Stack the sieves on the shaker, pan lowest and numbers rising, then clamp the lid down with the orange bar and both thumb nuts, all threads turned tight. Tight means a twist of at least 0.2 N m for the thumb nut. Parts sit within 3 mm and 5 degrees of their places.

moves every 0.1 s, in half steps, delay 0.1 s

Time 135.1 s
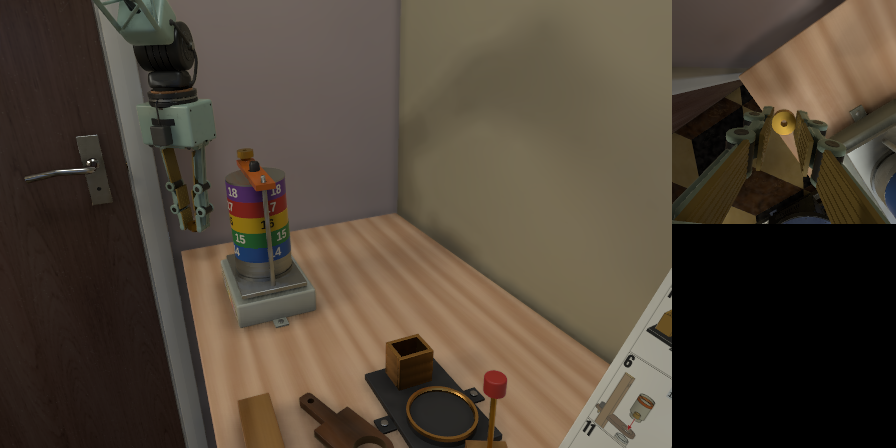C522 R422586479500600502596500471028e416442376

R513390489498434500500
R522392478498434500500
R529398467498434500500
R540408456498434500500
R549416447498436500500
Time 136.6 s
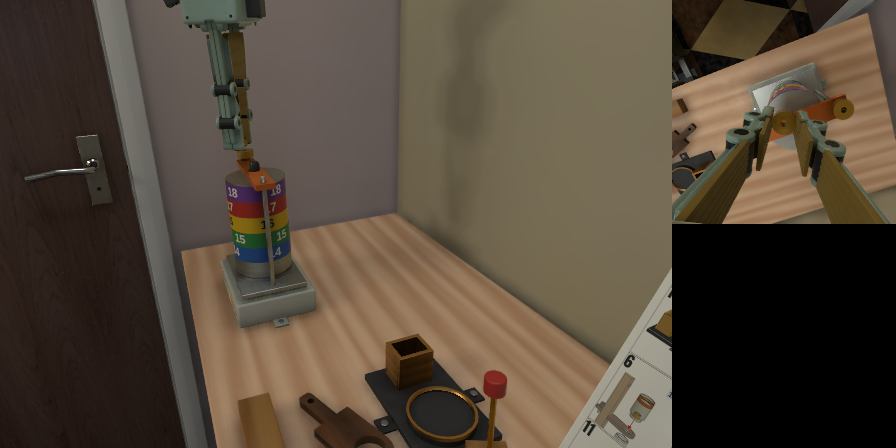C522 R460536437500600502507499600028e436389339

R540530458496442498500
R524538476496452498500
R511528491498472498500
R504510498500490498500
R500498500
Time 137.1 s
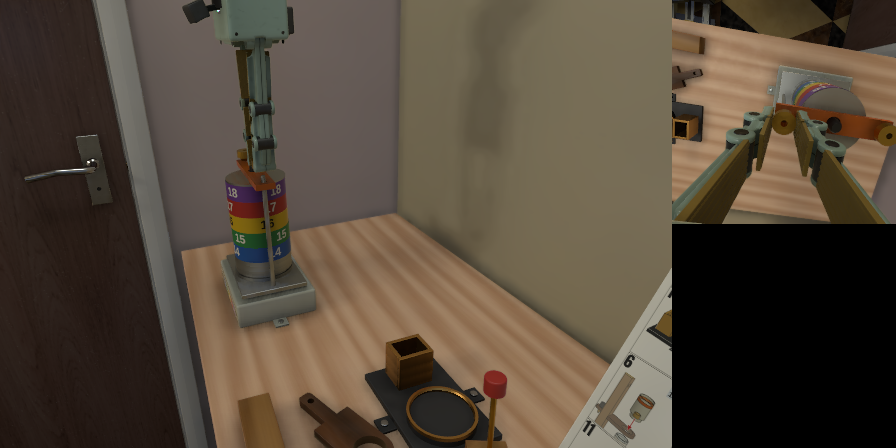C522 R469543427499600500461500592028e442388336

hold
hold
R500504500
R500506500
R500510500
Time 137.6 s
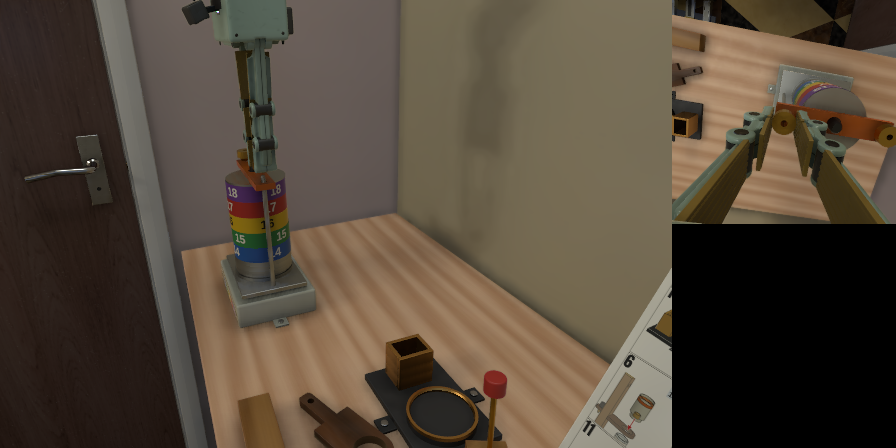C522 R469543427500600500461500592028e442387337

R500510500
R500510500
R500510500
R500510498
R500510498
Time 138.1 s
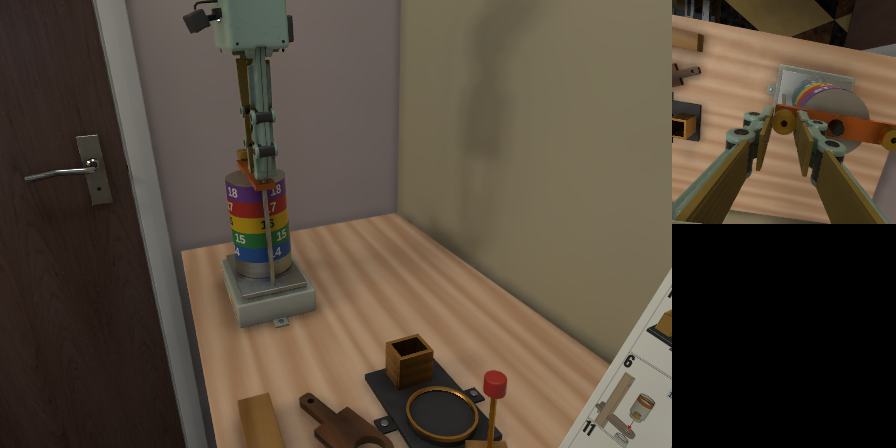C522 R469546427500600500461500592028e442389338

R500500500
hold
hold
hold
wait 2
R500500498500534500500
